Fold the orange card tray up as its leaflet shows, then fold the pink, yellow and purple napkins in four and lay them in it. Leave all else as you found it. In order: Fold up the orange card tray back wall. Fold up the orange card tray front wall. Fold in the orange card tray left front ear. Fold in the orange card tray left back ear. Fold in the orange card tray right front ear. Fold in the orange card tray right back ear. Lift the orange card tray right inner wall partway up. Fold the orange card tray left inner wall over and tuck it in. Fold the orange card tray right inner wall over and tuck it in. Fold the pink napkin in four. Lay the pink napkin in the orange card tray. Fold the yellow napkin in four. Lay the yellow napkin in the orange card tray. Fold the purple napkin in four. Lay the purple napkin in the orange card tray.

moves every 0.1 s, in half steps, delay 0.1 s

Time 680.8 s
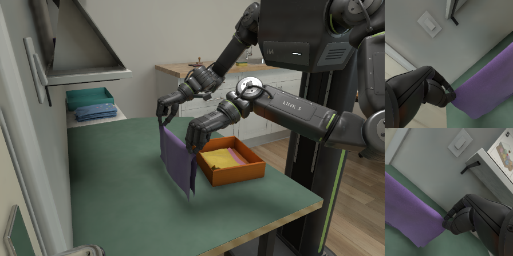C522 R480571433467593485416464460000t512534604i514545605m506538553r492536547l482535543e528552523 L505571382467593485584536540000t514466603i514455604m505463552r492464547l482465542e602551357

R544504521e516500524 L544504521e538518522
R526502512 L526502512e526516522
L513502506e512510512
Le503504506
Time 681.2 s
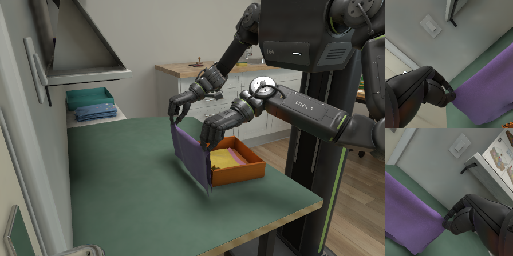C522 R489571437467593485416464460000t512534604i514545605m506538553r492536547l482535543e531552528 L513571386467593485584536540000t514466603i514455604m505463552r492464547l482465542e609554360

R502500502
hold
hold
hold
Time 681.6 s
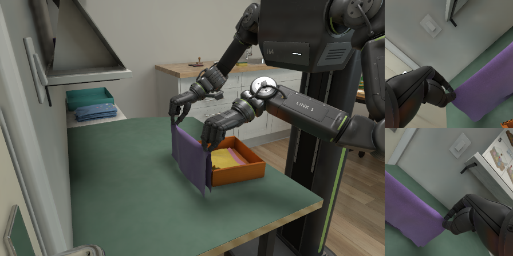C522 R489572437467593485416464460000t512534604i514545605m506538553r492536547l482535543e531552528 L514571386467593485584536540000t514466603i514455604m505463552r492464547l482465542e609554360

hold
L500500502
hold
hold
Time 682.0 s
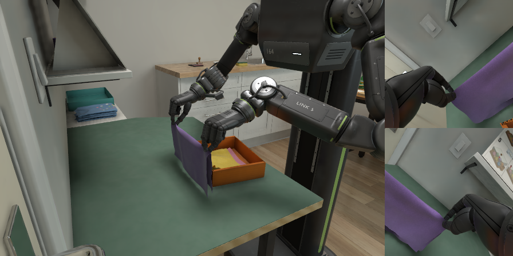C522 R489572437467593485416464460000t512534604i514545605m506538553r492536547l482535543e531552528 L514572386467593485584536540000t514466603i514455604m505463552r492464547l482465542e609554360

L502498502
hold
hold
hold
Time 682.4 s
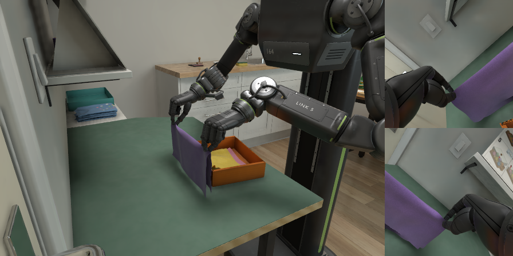C522 R489571437467593485416464460000t512534604i514545605m506538553r492536547l482535543e531552528 L514572387467593485584536540000t514466603i514455604m505463552r492464547l482465542e609554360

hold
hold
hold
hold
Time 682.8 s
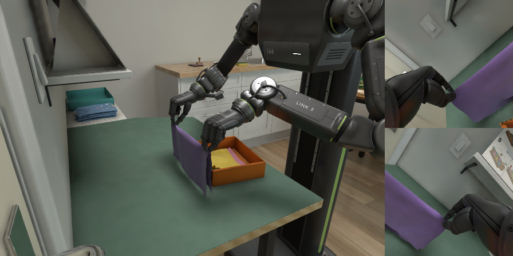C522 R489571437467593485416464460000t512534604i514545605m506538553r492536547l482535543e531552528 L514572387467593485584536540000t514466603i514455604m505463552r492464547l482465542e609554360

hold
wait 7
R507506503 L507508503
R511516502 L509516505e513510516
R506526501501500496500 L504526501501500496500e512516524
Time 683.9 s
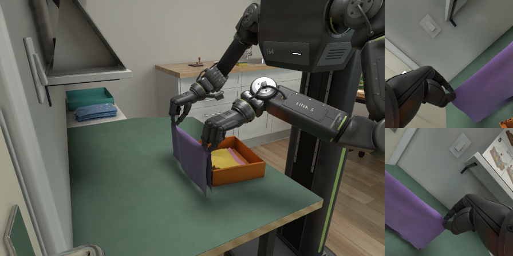C522 R489572437467593485416464460000t512534604i514545605m506538553r492536547l482535543e532552528 L514572387467593485584536540000t514466603i514455604m505463552r492464547l482465542e609554360

R495530495505498491500 L493530497503500491500e500514522
R478528488506498487500 L476528488506500487500
R462524482507500483500 L462524482507500483500
R454522479509500480500 L454520477509500480500
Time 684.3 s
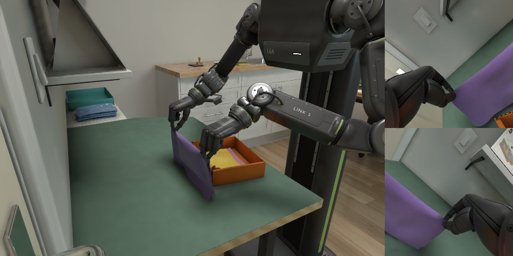C522 R488577436473595487414470458000t512534604i514545605m506538553r492536547l482535543e531553527 L512577386473595487586530541000t514466603i514455604m505463552r492464547l482465542e610557364

R452522478509500480500 L454520477509500480500
R454522477509500480500 L454522479509500482500
R456522479509500482500 L456524479509500482500
R458526481509500480500 L458528481511500482500e444482491
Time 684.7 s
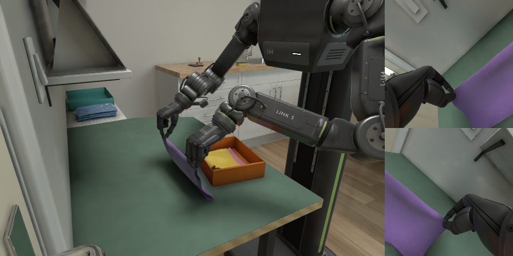C522 R479582432484598492411483457000t512534604i514545605m506538553r492536547l482535543e526552520 L504582382484598492589518542000t514466603i514455604m505463552r492464547l482465542e601556364

R458530481509500480500 L460530480511500480500e444480491
R462534482511500480500 L462534480511500480500t500492498e446482495
R464538482511500480500 L464538482511500480500
R465540484511500480500 L465540484511500480500
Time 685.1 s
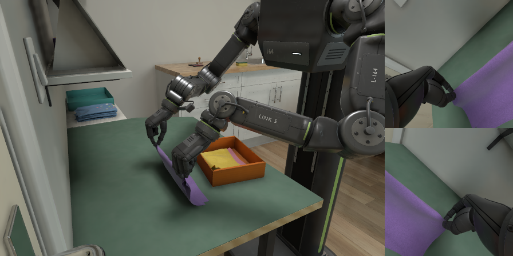C522 R473588429497600498410496457000t512534604i514545605m506538553r492536547l482535543e521551513 L497588379497600498590504543000t514466603i514455604m505463552r492464547l482465542e592553363

R467540483509500480500 L467540485509500480500
R469542487509500482500 L469542485509500480500
R472544489509500482500 L471544487509500482500i502509497
R474546488509500482500 L474546488509500482500
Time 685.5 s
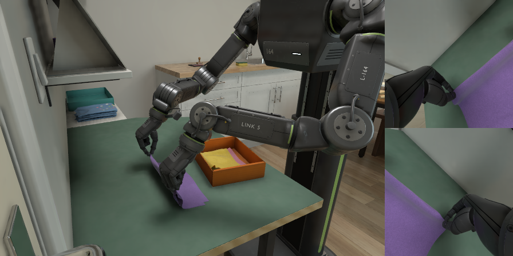C522 R467595427509599504410510457000t512534604i514545605m506538553r492536547l482535543e518549504 L491595376509599504590490543000t514465603i514454604m505463552r492464547l482465542e583552365

R474546488509500482500 L476546488509500482500t500492497
R480540489508500485500 L478538490508500485500
R485530492506500487500 L485530492506500489500i501509496
R491516495 L493516495503500493500
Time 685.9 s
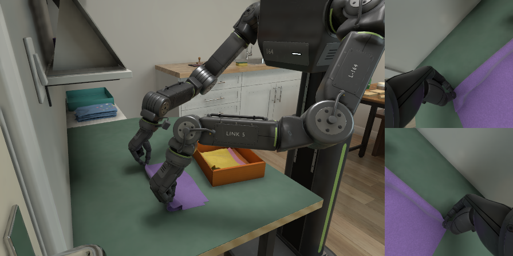C522 R463603425520598509412522458000t512534604i514545605m506538553r492536547l482535543e515547495 L487603375520598509588478542000t515466603i515454605m505463552r492464547l482465542e575549369

hold
hold
L502498502
hold
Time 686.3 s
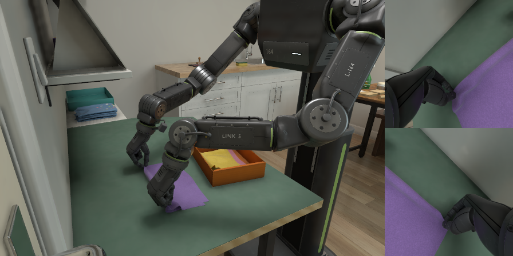C522 R462605424522597510413524458000t512534604i514545605m506538553r492536547l482535543e515546492 L486605374522597510588476542000t515465603i514454605m505463552r492464547l482465542e572548370

hold
R500498500t502508497i501492496l500500501 L500500500t499494498i501508497m500500501l500500501
Rt501501499i500500499m499499504r500499503l501499503 L498498500t499501499i500501499m500500502r500500502l501501503
R500498500t501492501i499508501m499500505r500498507l501498506 Lt498509501i498493501m500501505r500502504l501502506
R500498500t500489501i498511501m500499508r500499505l500499504 L500498500t498512501i498490501m500501506r500502507l501503505
Rt500489501 Lt499511501i499490501l500501504
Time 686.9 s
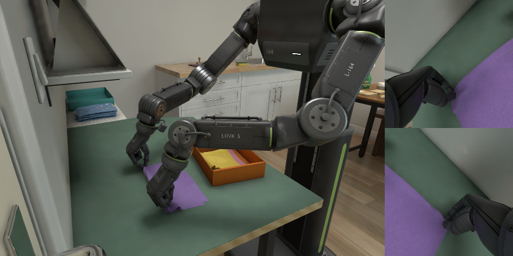C522 R462605424522597510413524458000t512533603i514547604m505537556r492535550l482534545e515546492 L486605374522597510588476542000t514467603i514453604m505463554r492464549l482466545e572548370

Rm500499503r500500502l500500501 Li499495500r500501504l500501502
Rm500500502l500500501 Lt500502500i500498500m500500502r500500502
Lm500500502l500500501
R502498502t500498500i500502500r500500501l500500501 L502496502t500502500i500497500
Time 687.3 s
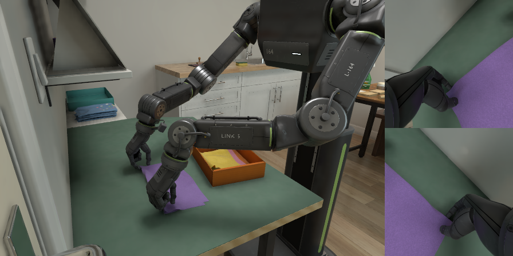C522 R461605424522597510413524458011t512522604i512556606m505536562r492534554l482533548e514546492 L486605374522597510588476542011t513478604i513444605m505464560r492466555l482468549e572548370

R502490502500500502500t500497500i500503500 L502490502500500502500t500503500i500496500m500500502
R505478503499500506500 L504480501499500504500i500497500
R511466504496496511500i500502500l501500501 L509468503497502509500
R521458505492490513500e499502543 L513460506496506513500
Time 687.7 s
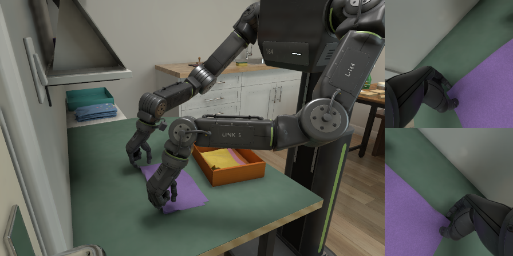C522 R461603424520597510412522458015t512520604i513559606m506537563r492534555l482533549e514546493 L486603374520597509588478542015t513480604i513440605m505464562r492466555l482467550e572548370

R534458506491482516500 L520460513494514515500
R542462507491476516500 L528464520492522515500
R540470507490476514500 L528472520494522513500
R534478506493478509500 L523478516496518511500
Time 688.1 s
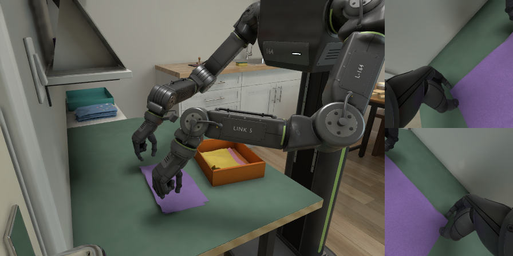C522 R466596425509599506416511448016t512519604i513560606m506537563r492534555l482533550e515547502 L489596376512599504593487534016t513480604i513440605m505464562r492466555l482467550e579550366

R521488505495486505500 L514488510
L507494507
L505498503500502500500
R502498500500500500500
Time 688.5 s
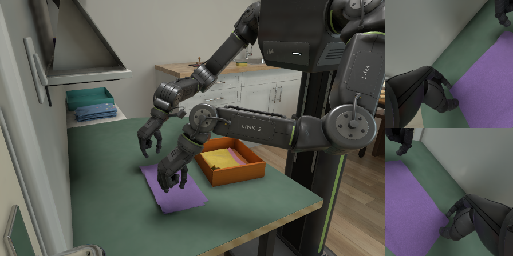C522 R470594426506600504420507441016t512519604i513560606m506537563r492534555l482533550e516548507 L491594378509600503595491529016t513480604i513440605m505464562r492466555l482467550e583551364

hold
L502498500
hold
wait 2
R506498501500494500500t500497500i500503500 L498498502500506502500t500504500i500497500
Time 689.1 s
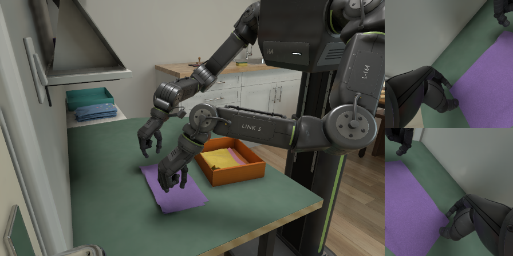C522 R470594425506600504420507441016t512519604i513560606m506537563r492534555l482533550e516548507 L491594378509600503595491528016t513480604i513440605m505464562r492466555l482467550e583550364

R512498500500486502500 L495498507499514504500
R522496498498476502500 L490498510497526505500
R528496497499468504500 L486500515497534507500
R532496497497462505500 L484498515497540507500
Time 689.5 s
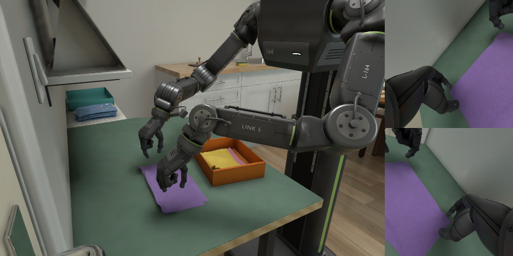C522 R471594425505600505424507435020t512517604i513562606m506537563r492534555l482533550e516547508 L490594378507600501597492522020t512484604i513438605m505464562r492466555l482467550e583550363

R534496494497460505500 L485498517497540507500
R534496496498460502500 L485498517497540507500
R534496494498460502500 L485498517497540507500
R534496496498460502500 L482498515497542509500
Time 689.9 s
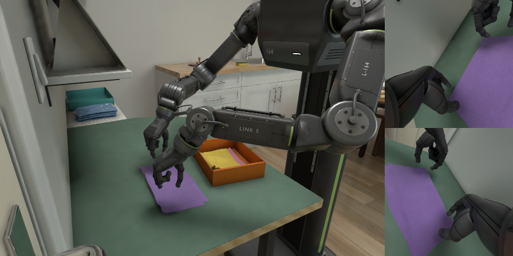C522 R476593424501600504440504420020t512517604i513562606m506537563r492534555l482533550e516546512 L487594381504600498600496498021t512484604i513437605m505464562r492466555l482467550e581548362

R534496496496460503500 L482498515497542509500
R534496496496460503500 L484498515497540507500
R534496496498460502500 L484498515497540507500
R532498495499460504500 L485498517497540507500
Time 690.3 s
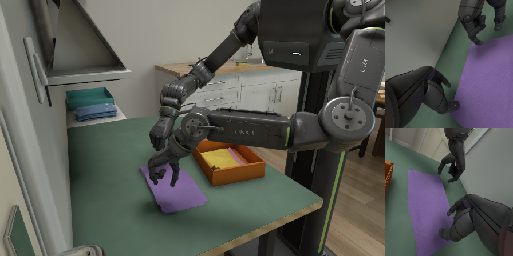C522 R482593423498600503462502408020t512517604i513562606m506537563r492534555l482533550e515544515 L484594384499600496596500473021t512484604i513437605m505464562r492466555l482467550e578546360

R533500490498460502500 L485500521497540507500
R532504484498460502500 L486504523497540505500
R531510481498460502500 L486506527496542503500
R531512477498460502500 L487508529496542503500
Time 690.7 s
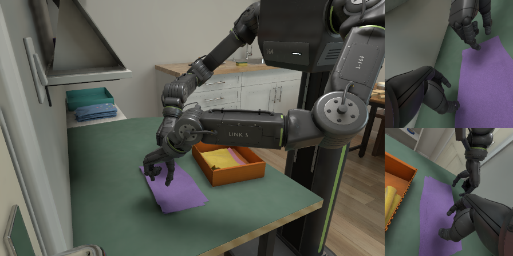C522 R487593422495600501485501401020t512517604i513562606m506537563r492534555l482533550e513543515 L481595387494600494587502451021t512484604i513437605m505464562r492466555l482467550e575543360

R532512476498460500500 L487508529496542503500
R532512474498460500500 L487508529496540503500
R532512474498460502500 L486506527496540503500
R532514474500460502500 L489506528496540503500
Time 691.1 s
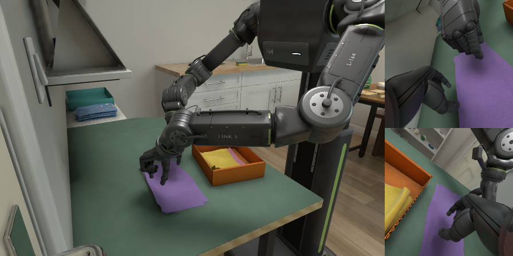C522 R492595417494600499509500400020t512517604i513562606m506537563r492534555l482533550e512542511 L478597392491599494572502431021t512484604i513437605m505464562r492466555l482467550e569541363

R532516476500462502500 L489508528496542503500
R529522479500466500500 L489514528496540503500
R524530484500470500500 L488518524496536503500
R516534489500478500500 L491524520496528501500
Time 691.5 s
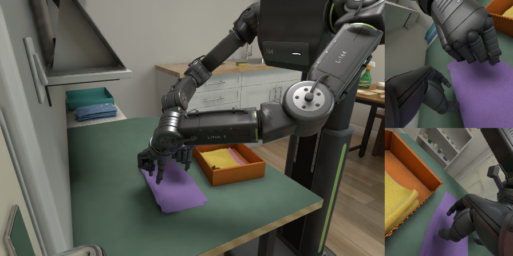C522 R497599413494600498531500405020t512517604i513562606m506537563r492534555l482533550e511542505 L475598396488599495553501415021t512484604i513437605m505464562r492466555l482467550e562539368

R511532494 L496524513496518501500
R508520497500494502500 L501518508
L503508504
hold
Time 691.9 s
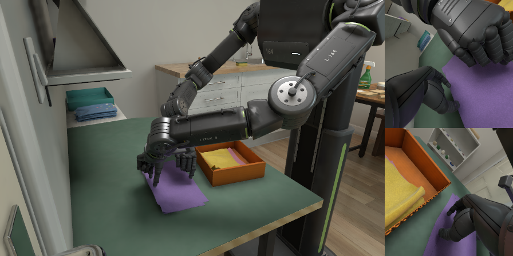C522 R499604411494600497541500409020t512517604i513562606m506537563r492534555l482533550e512544501 L474603399487599494541500409021t512484604i513437605m505464562r492466555l482467550e557538374

L502498500500500500500
hold
R500500502
hold
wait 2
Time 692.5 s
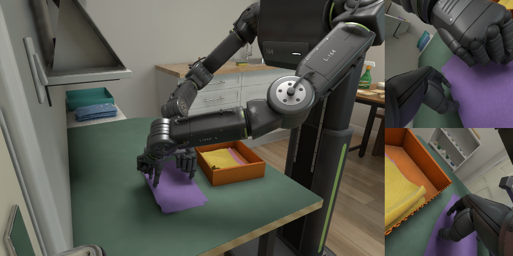C522 R499605411493600497541500409020t512517604i513562606m506537563r492534555l482533550e512544501 L474603399487599494541500409021t512484604i513437605m505464562r492466555l482467550e557538375

hold
R502502500 L504504499
R504504499 L504510499
R504508497 L504516501
R504508499 L504514501
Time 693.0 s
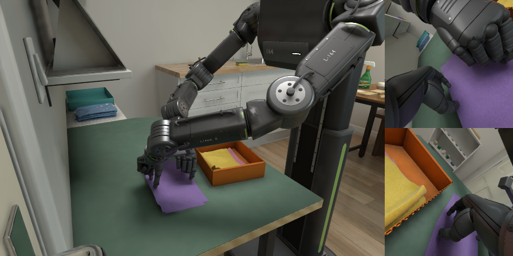C522 R499605411493600497541500409020t512517604i513562606m506537563r492534555l482533550e512544501 L474604399487599494541500409021t512484604i513437605m505464562r492466555l482467550e557538375

L504510501
hold
hold
R502498500 L502498500
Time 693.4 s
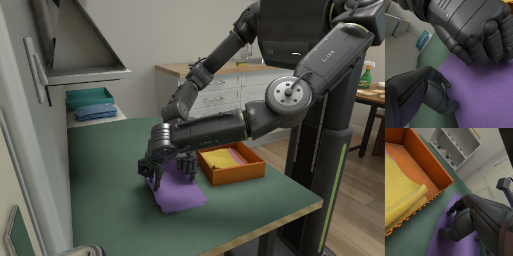C522 R499606411493600497541500409020t512517604i513562606m506537563r492534555l482533550e512544501 L474606399487599494541500409021t512484604i513437605m505464562r492466555l482467550e557538377

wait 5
L504496499
hold
hold
hold
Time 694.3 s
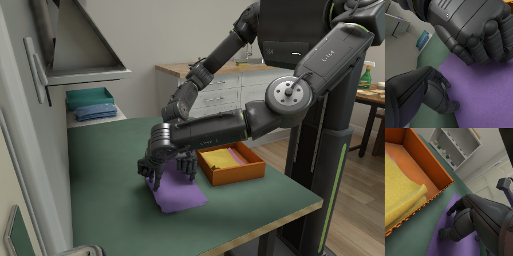C522 R499606411493600497541500409020t512517604i513562606m506537563r492534555l482533550e512544501 L474606399487599494541500409021t512484604i513437605m505464562r492466555l482467550e557538376

hold
R502504500 L502504502
R502506500 L502508502
L502508500
L502506500
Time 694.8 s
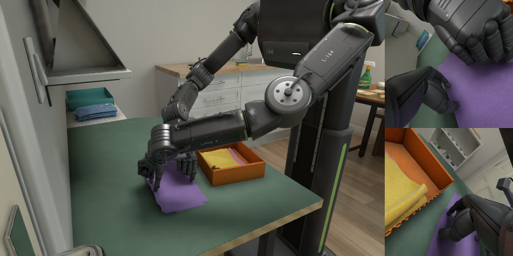C522 R499607411493600497541500409020t512517604i513562606m506537563r492534555l482533550e513544500 L474607399487599494541500409021t512484604i513437605m505464562r492466555l482467550e556538377

R500500502500500498500 L502506500
R500502502 Lt500500501
L502504500
R500504500 Li499499500
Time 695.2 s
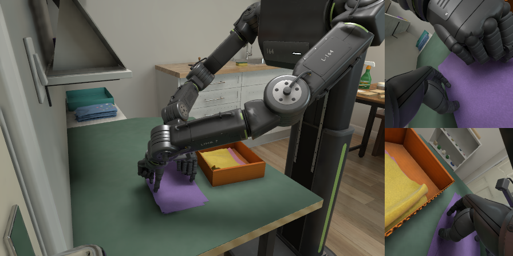C522 R500607411494600497541499409020t512517604i512563606m506537563r492534555l482533550e513545500 L474607399487599495541500409021t512484604i513438605m505464562r492466555l482467550e556538378

hold
hold
Rt501499501 L502504502t501500500
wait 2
Rt500503500i500497500 Lt500497500i500502500
Rt500506500i500495500 Lt500495500i500505500
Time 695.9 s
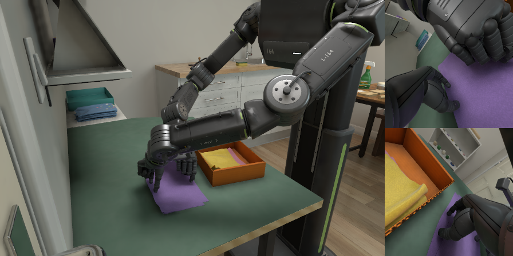C522 R499607411494600497541500409020t513517605i513562605m506537563r492534555l482533550e513545500 L474607399487599494541500409021t512484605i512437605m505464562r492466555l482467550e556538378

Ri500494500
Ri500494500 Lt500494500i500505500
R502504500t500507500i500494500 Lt501494500i501505500
Rt500507499i500493499 L504502499t501493500i501505500
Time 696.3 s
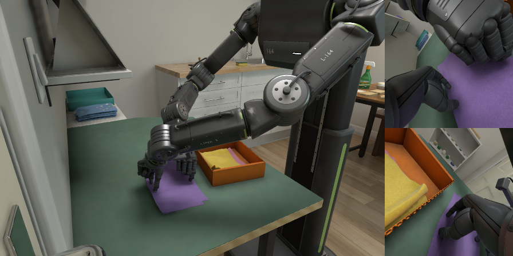C522 R499607411494600497541500409017t512518605i512558606m506537563r492534555l482533550e513544500 L474607399487599494541500409017t512482605i512441605m505464562r492466555l482467550e556538378

R502502500t500508499i501493499 Lt501493499i501506500
Rt500503499i501493500 L504504501t501493499i500506500
L502504502t501493500i500506500
Ri500496500 Li500507500
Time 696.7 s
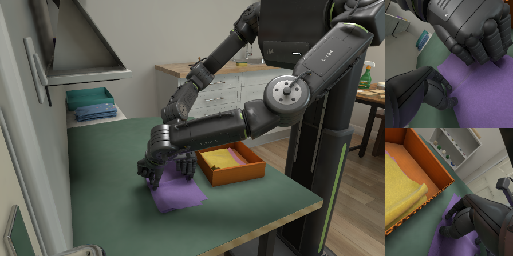C522 R499607411494600497541500409010t512521605i513550606m506537563r492534555l482533550e513544500 L474607399487599494541500409008t512475604i513445606m505464562r492466555l482467550e556538378

R502504500i501493500 Lt500496500i501507500
Lt500494499i501508499
Ri501493499 L504504499t500493499i501506499
Ri501492498 Li501504499
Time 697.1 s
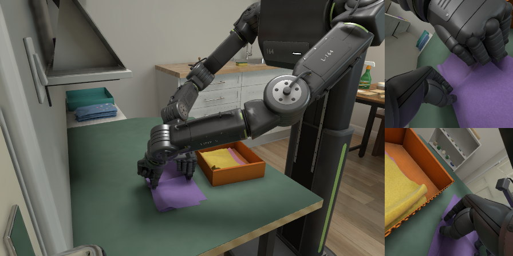C522 R500607411494600497541499409008t512521604i513547606m506537563r492534555l482533550e513545500 L474607399487599495541500409001t513470605i513449607m505464562r492466555l482467550e556538378

Rt501502500i501495499 Lt500496500
Rt501507499i501493498m500500499 Lt500496500
Rt501512497i502491496m500500497r500500498l500500498
Rt501514497i502488495 Lt499495500
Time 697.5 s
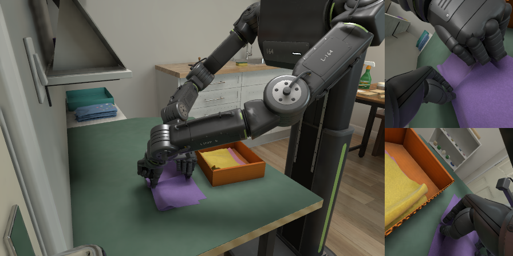C522 R499607411494600497541500409002t512523604i515539604m506537562r492534555l482533550e513545500 L474607399487599494541500409000t513466605i513450606m505464562r492466555l482467550e556538378

Rt501513497m500500497r500500498 Lt499495500
Rm500500497r500500498l500500498 Lt500495500i501504499
Rt501513496i501490495r500500498 Lt500495498i501509498
R502504500m500500497r500500498l501500498 Lt501489496i502515496m500500498r500500498l500500498
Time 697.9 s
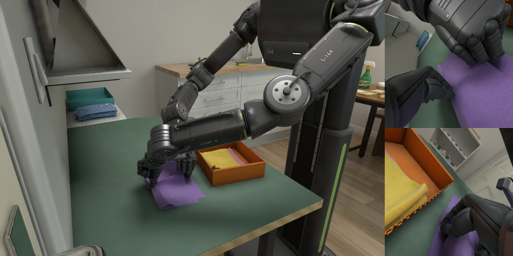C522 R499607411494600497541500409000t513526604i516537604m506537558r492534552l482533547e513545500 L474607399487599494541500409000t512463605i513450606m505463562r492466555l482467550e556538378

Rr500500498l501501498 Lt501486495i503518494m500500497l501500498
Rm500500497r500500498 Lt502485495i503518494r500500497
Rt501513497r500500498l500500498 Lm500500497l501499498
Rm500500498r500500498l500500498 Lm500500497r500500498
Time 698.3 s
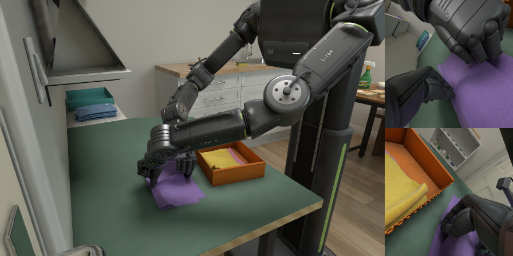C522 R499607411494600497541500409000t513527604i516537604m506537555r492534550l483534545e513545500 L474607399487599494541500409000t512463605i513452607m505463559r492466553l483467548e556538378

Rm500501498r500501498 L504506499t502484494r500500498l500500498
Rl500501499 Li503518493m500500497r500500498l500500498
Rt501513496 Lr500500498
Rr500501499 L506506499m500500498r500500498l500500498
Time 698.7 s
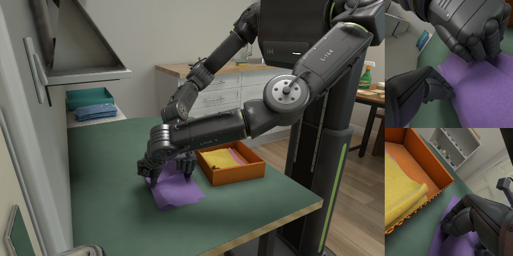C522 R499607411494600497541500409000t513527604i516538604m506538553r492535548l482534543e513544500 L473607399487599494541500409000t514464606i516453607m505463556r492466551l482467546e556538378

Lm500500498r500500498
Li497516494m500499498r500499498l500499498
hold
hold
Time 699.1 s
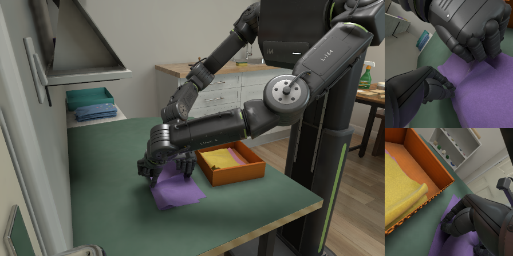C522 R499607411494600497541500409000t513527604i516538604m506538553r492536547l482535543e513544500 L473607399487599494541500409000t512462605i520456606m505463553r492465548l482466544e556538378

Lt503485495r499499499l500499499
hold
Li496511495
hold
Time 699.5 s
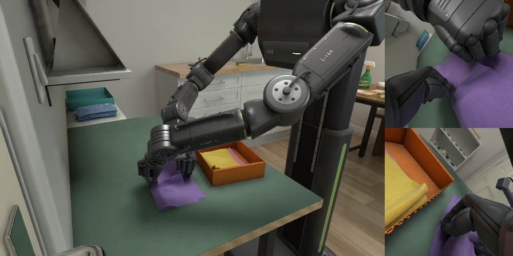C522 R499607411494600497541500409000t513527604i516538604m506538553r492536547l482535543e513545500 L474607399487599494541500409000t509461604i520460605m505461553r491464547l482465543e556538378

Li496511495
Li495509496
hold
Lt506486495i499511495
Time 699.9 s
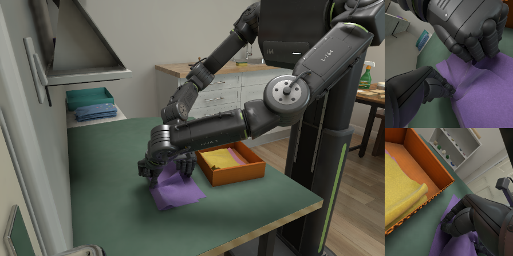C522 R499607411494600497541500409000t513527604i516538604m506538553r492536547l482535543e513545500 L474607399487599494541500409000t508460604i518461604m505461553r491464547l482465542e556538378

hold
hold
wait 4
L502498500t509487496i502510495
Lt508498499i500500499m500500502r500500501l501501502
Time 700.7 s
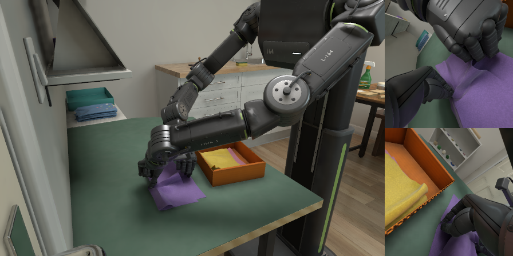C522 R499607411494600497541500409000t513527604i516538604m506538553r492536547l482535543e513544500 L474607399487599494541500409000t505460604i515461604m505461553r491464547l482465542e556538378

Lt506514501i498485502m500501504r500501503l500501503
Lt506521501i498477501m500501506r500501505l500501505
Lt509523501i498474501m500500505l500501504
Lt506518500i498478500
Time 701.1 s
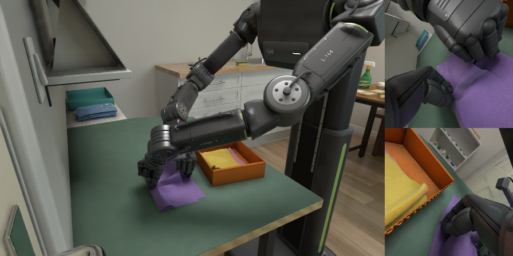C522 R499607411494600497541500409000t513527604i516538604m506538553r492536547l482535543e513544500 L474607399487599494541500409006t509474605i514449605m505462557r491465551l482466546e556538377

Lt503510499i499484499m500500502r500500502
Lm500501503l500500501
Lt501503500i500500501r500500502l500500501
Lt500494500i500504501m500501502r500501502l501500502
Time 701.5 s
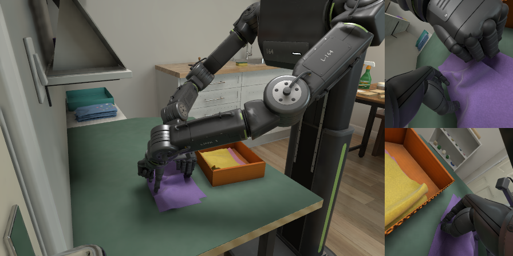C522 R499607411494600497541500409000t513527604i516538604m506538553r492536547l482535543e513545500 L474607399487599494541500409026t513486604i512431604m505463561r491466553l482467548e556538378

Lt500488499i501509500m500501499r500501500l501500500
L502502500t501483498i502513499m500500497r500500498l501500498
Lm500500497
Lt501491499i501508499m500500497r500500498
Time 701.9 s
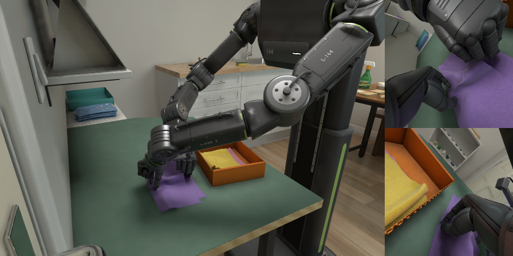C522 R499607411494600497541500409000t513527604i516538604m506538553r492536547l482535543e513544500 L474607399487599494541500409010t513474603i513440605m505463560r491466553l482467548e556538378

Lt500497500i500504500m500500497r500500498l500500498
Lt499501501i499501500r500500498
Lm500500497r500500498
Lm500500499r500499499l500499499
Lt500502501i500499501m500500501r500499500l500499500
